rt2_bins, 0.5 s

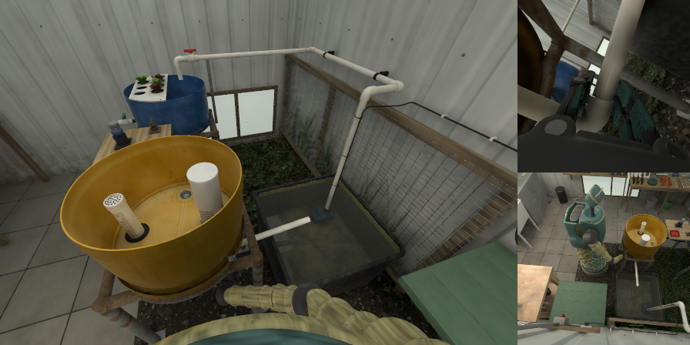R 735 46 423, 98 -20 7, 3 -19 -98, 41. Base. Head -9 41. Camera 134 -13 1496, 74 -11 -66, -15 -99 0

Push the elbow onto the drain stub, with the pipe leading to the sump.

0 126 130 143 130 127 127 187 128 128 128 128 128
